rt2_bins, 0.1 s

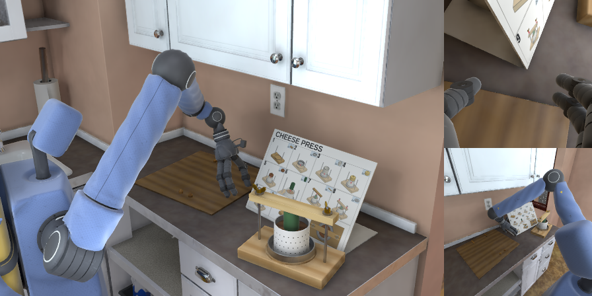R 710 3 980, 11 -45 -89, -83 -54 17, 109, tips 0 -67 176, 15 65 178, -15 65 178. Base. Camera -79 -1454 1826, 41 83 -39, 89 -46 -3

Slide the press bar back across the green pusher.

0 113 126 133 134 128 126 71 128 128 128 128 128 128 128 128 128 128 128 128
